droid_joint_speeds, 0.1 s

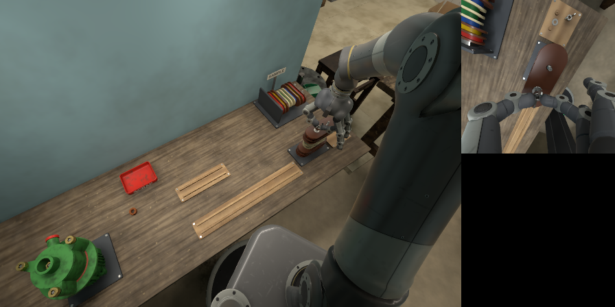R joints -18 29 -4 102 -13 58 95, 586 137 196, 0 0 -100, -13 -99 0, 8, tips 0 -18 158, 30 95 176, 0 14 160, -30 97 176. Torso joints 793. Base. Head 29 60. Camera -2 189 845, 44 24 -87, 49 -87 0

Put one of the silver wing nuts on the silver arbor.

[0.00, 0.04, 0.00, 0.02, 0.03, -0.07, 0.02, 1.00, 0.000, 0.000, 0.000, 0.000, 0.000, 0.000, 0.000, 0.000, 0.000, 0.000, 0.000, 0.000, 0.000, 0.000, 0.000, 0.00, 0.00, 0.00]
